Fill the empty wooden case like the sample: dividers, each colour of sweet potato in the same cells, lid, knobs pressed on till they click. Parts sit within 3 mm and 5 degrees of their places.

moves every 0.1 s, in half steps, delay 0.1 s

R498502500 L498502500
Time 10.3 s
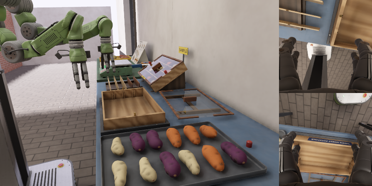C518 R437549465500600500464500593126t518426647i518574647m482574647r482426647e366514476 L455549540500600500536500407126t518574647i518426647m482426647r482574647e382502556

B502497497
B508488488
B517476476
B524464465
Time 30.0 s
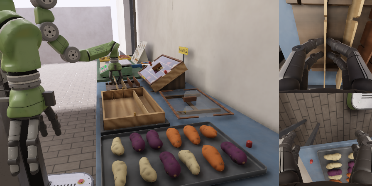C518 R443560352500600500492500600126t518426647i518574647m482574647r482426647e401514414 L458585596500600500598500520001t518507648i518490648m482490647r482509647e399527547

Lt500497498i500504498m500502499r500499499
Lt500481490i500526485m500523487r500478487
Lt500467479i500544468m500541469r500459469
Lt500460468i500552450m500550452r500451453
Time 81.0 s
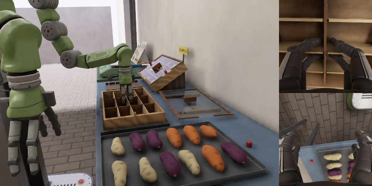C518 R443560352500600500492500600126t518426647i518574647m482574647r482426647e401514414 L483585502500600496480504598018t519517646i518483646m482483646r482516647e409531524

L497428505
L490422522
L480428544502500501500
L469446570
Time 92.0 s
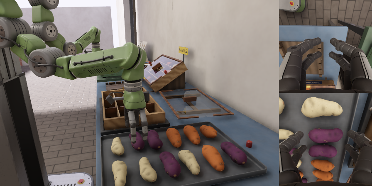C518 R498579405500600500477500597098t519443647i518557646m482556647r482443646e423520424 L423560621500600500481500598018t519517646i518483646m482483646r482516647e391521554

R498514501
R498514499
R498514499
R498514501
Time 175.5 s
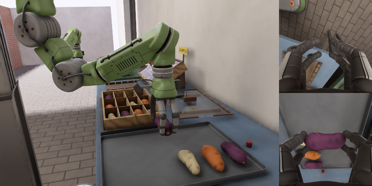C518 R520566394501600499482501598079t519451647i518546647m482546647r482454647e448529408 L393560597500600500445500583018t519517646i518483646m482483646r482516647e389521524

R482502611
R478502610502498500500
R472502608
R466502605
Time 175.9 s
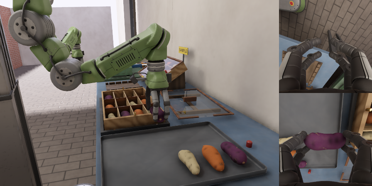C518 R517566417501600499481501598079t519451647i518546647m482546647r482454647e444529412 L394560598500600500445500583018t519517646i518483646m482483646r482516647e389521524

R460504605
R455502602
R451502600
R447502596
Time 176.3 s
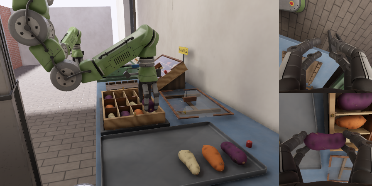C518 R509566438501600499481501598079t519451647i518546647m482546647r482454647e441530414 L394560598500600500445500583018t519517646i518483646m482483646r482516647e389521524

R443502595
R437502593i501486499m501486499r501516499
R436502591502498502500
R434502588t499509500i501486499m501486499r501516499
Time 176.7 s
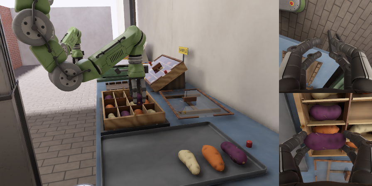C518 R498566458501600499481501598079t519451647i518546647m482546647r482454647e439531416 L393560598500600500445500583018t519517646i518483646m482483646r482516647e389521524

R434504588i501486499m501486499r501516499
R438508585i501486499m501486499r501516499
R445510577i501486499m501486499r501516499
R461516555i501486499m501486499r501516499
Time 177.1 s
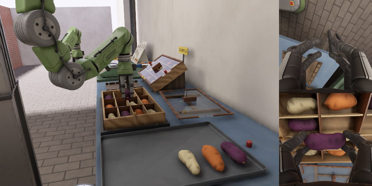C518 R485567476500600499480501598079t519451647i518546647m482546647r482454647e440532420 L393560598500600500445500583018t519517646i518483646m482483646r482516647e389521524

R477520532i501486499m501486499r501516499
R489516511i502486499m502486499r502516499
Ri502486499m502486499r502516499
Ri502486499m502486499r502516499
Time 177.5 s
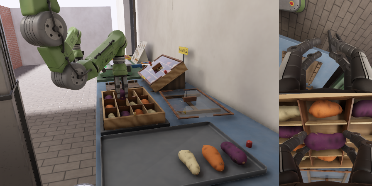C518 R479570484500600499480501598079t519451647i518546647m482546647r482454647e440533423 L393561598500600500445500583018t519517646i518483646m482483646r482516647e389521524

Ri502486499m502486499r502516499
R500504500i502486499m502486499r502516499
R502524500i502486499m502486499r502516499
R502544500i502486499m502486499r502516499
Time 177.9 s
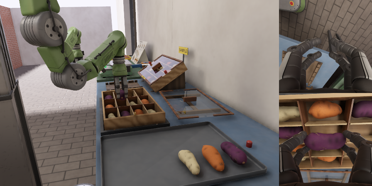C518 R479570484500600500480500598079t519451647i518546647m482546647r482454647e440534423 L393560598501600500445500583018t519517646i518483646m482483646r482516647e389521524

R500556498502500500500i502486499m502486499r502516499
R498556500i502486499m502486499r502516499
R498548498i502486499m502486499r502516499
R498534498t499507500i501489499m501489499r501512499
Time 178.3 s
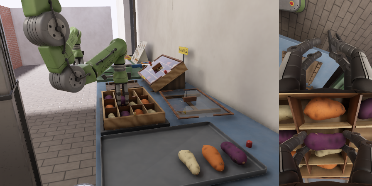C518 R479580484500600500480500598079t519451647i518546647m482546647r482454647e439535421 L393560598500600500445500583018t519517646i518483646m482483646r482516647e389521524

R500518498t500502500i500496500m500496500r500504500
R500504498t500499500i500501500m500501500r500499500
R500502498t500499500i500501500r500499500
R500498498t500498500i500502500m500502500r500498500
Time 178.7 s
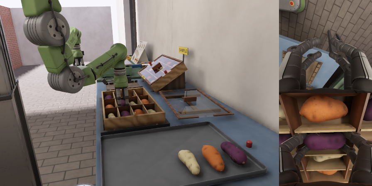C518 R479584484500600500480500598081t519450647i518547647m482547647r482453647e438535420 L393560598501600500445501583018t519517646i518483646m482483646r482516647e389521524

R500494498
R500490498
Rt500501500i500501500m500502500r500498500
Rr500499500
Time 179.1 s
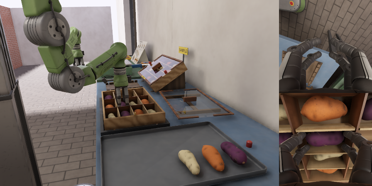C518 R479582484500600500480500598084t519448647i518549647m482548647r482451647e439535420 L393560598500600500445500583018t519517646i518483646m482483646r482516647e389521524

Rt499501500i500501500r500499500
hold
hold
hold
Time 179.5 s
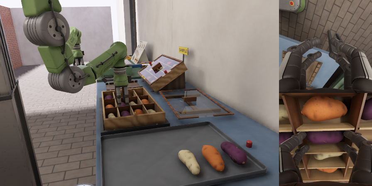C518 R479582484500600500480500598084t518449647i518549647m482550647r482450647e439535420 L393560598500600500445500583018t519517646i518483646m482483646r482516647e389521524

hold
R498484498
R500466496t500498500i500503500m500503500r500497500
R507452489i500504500
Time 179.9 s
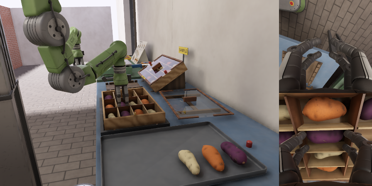C518 R479580484500600501480499598084t518449647i518549647m482550647r482450647e439535421 L393560598500600500445500583018t519517646i518483646m482483646r482516647e389521524

R516448475r500497500
R537456449502500500500
R555472425504500500500
R565488407
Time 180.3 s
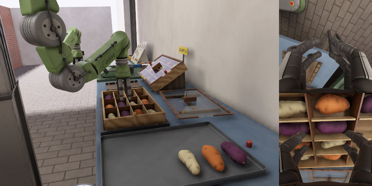C518 R484570477500600502480498598089t518448647i518553647m482552647r482447647e439534420 L393561598501600500445501583018t519517646i518483646m482483646r482516647e389521524

R569496404502500500500
R569502404502500500500
R569504404502500500500
R567504406502500500500
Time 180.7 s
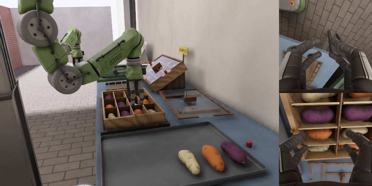C518 R500568456499600505480495598089t518448647i518553647m482552647r482447647e439533415 L393560598501600500445501583018t519517646i518483646m482483646r482516647e389521524

R569504406502500498500
R571504404502500500500
R571504404502500500500
R571502404502500500500
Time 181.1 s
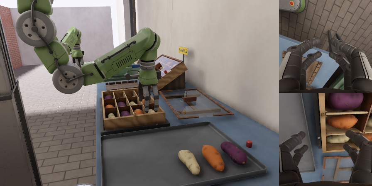C518 R512568439498600508480492598090t518448647i518553647m482552647r482447647e443533414 L393560598501600500445501583018t519517646i518483646m482483646r482516647e389521524

R569504404502500498500
R569502404502500498500
R569502404502500500500
R571502404502500500500
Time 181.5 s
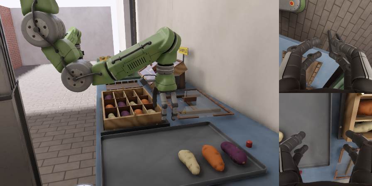C518 R526569419498599511480489597090t518448647i518553647m482552647r482447647e453531412 L393560598501600500445501583018t519517646i518483646m482483646r482516647e389521524

R569502404
R569502404502500498500
R569502406502500498500
R569506406502500500500
